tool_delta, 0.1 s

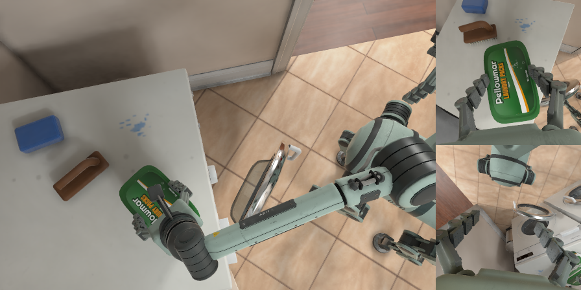R 427 662 328, 0 100 0, -54 0 -84, 116. L -132 746 72, -40 82 40, 71 1 70, 91. Camera 1730, 0 97 26, 100 0 0

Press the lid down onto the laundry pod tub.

R498501501500500500500 L492499519499499500497
